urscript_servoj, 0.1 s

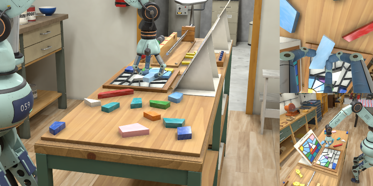R joints -25 36 92 -4 46 -133, 484 231 75, 0 0 -100, -95 32 0, 24, tips 0 -37 135, 12 9 130, -2 9 132. Torso joints 289. Base. Camera 854 -1368 519, -23 93 -30, 97 25 0
servoj([-0.4351, 0.6369, 1.5993, -0.0749, 0.7965, -2.3269])
rq_move(211)
set_thumb([0.000, -0.037, 0.135])
set_index([0.012, 0.009, 0.130])
set_middle([-0.002, 0.009, 0.132])
set_torso([0.289])
set_base([0.000, 0.000, 0.0000])

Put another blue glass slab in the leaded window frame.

servoj([-0.5066, 0.6426, 1.6254, -0.0885, 0.7688, -2.5061])
rq_move(237)
set_thumb([0.000, -0.016, 0.125])
set_index([0.006, -0.003, 0.121])
set_middle([0.001, -0.009, 0.124])
set_base([0.000, 0.000, -0.0001])
